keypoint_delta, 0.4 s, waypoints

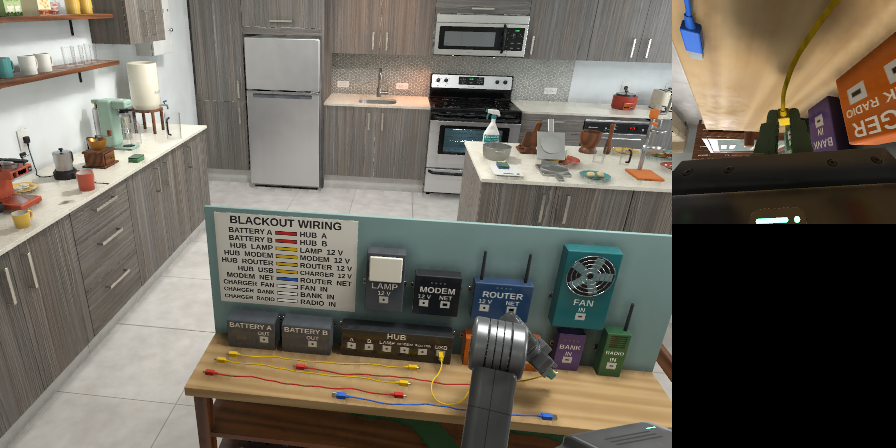R 594 906 1103, 64 74 21, -32 1 95, 12. Base. Camera 983, 1 40 92, 100 -2 0

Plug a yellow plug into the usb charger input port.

R451490467468502574460501543
